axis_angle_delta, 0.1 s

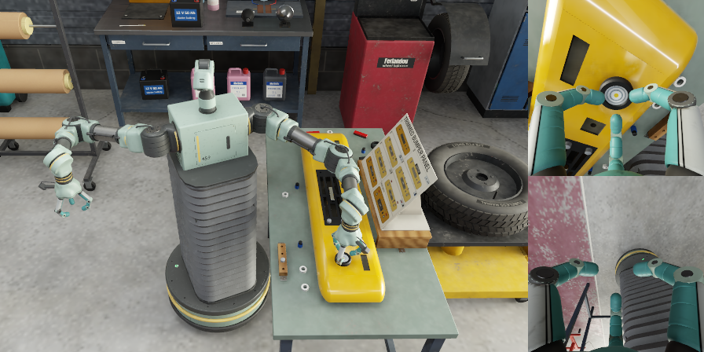R 61 -561 128, 0 0 -100, -61 79 0, 54, tips 0 -35 136, 30 17 136, -30 17 136. L 623 298 96, 0 0 -100, 62 -79 0, 38, tips 0 29 134, 22 -13 132, -23 -13 132. Base. Camera 1492 -407 1382, -70 31 -65, 39 92 2

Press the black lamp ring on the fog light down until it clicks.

right position: 0.0 0.0 0.0; gripper: 5.4; thumb: 0.0 -0.1 0.0; index: 0.0 0.0 0.0; middle: 0.0 0.0 0.0
left position: 0.0 0.0 -1.7; gripper: 3.8; thumb: 0.0 -0.2 -0.2; index: 0.1 -0.1 0.0; middle: -0.1 0.0 0.0
